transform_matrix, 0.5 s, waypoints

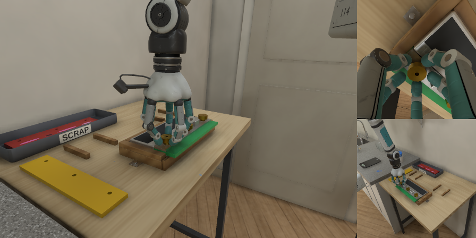R 479 -43 62, 0 0 -100, -47 -88 0, 35, tips 0 -26 147, 24 -8 146, 15 21 146, -14 21 146, -24 -8 146. Base. Camera 367 396 258, 18 -93 -32, -98 -20 3
matrix: 0.882 -0.472 -0.001 0.479 -0.472 -0.882 0.001 -0.043 -0.001 -0.001 -1.000 0.062; gripper: 0.035; thumb: 0.000 -0.026 0.147; index: 0.024 -0.008 0.146; middle: 0.015 0.021 0.146; ring: -0.014 0.021 0.146; little: -0.024 -0.008 0.146
base: 0.000 0.000 0.000

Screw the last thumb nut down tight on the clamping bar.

matrix: 0.844 0.536 0.001 0.479 0.536 -0.844 0.005 -0.043 0.004 -0.003 -1.000 0.062; gripper: 0.037; index: 0.025 -0.008 0.146; ring: -0.015 0.022 0.146; little: -0.025 -0.008 0.146
